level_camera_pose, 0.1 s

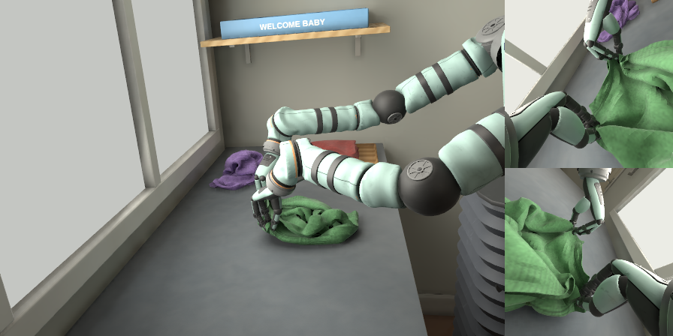R 1 461 1093, -1 100 0, -69 0 -73, 0, tips 12 27 104, 17 36 103, 6 38 104. L -5 462 939, 0 100 0, 80 -1 -59, 0, tips 13 -25 104, 18 -38 104, 5 -39 105. Base. Camera 1290, -3 32 95, 100 9 0
R500615523499600500431500427000t500500500i500500500m500500500 L499615485500600500580499441000t500500500i500500500m500500500 B500500500

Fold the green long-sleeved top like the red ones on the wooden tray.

R501613523499600500431500427000t502520493i499489494m499495497 L499614485500600500580499441000t503478492i497512494m499507496
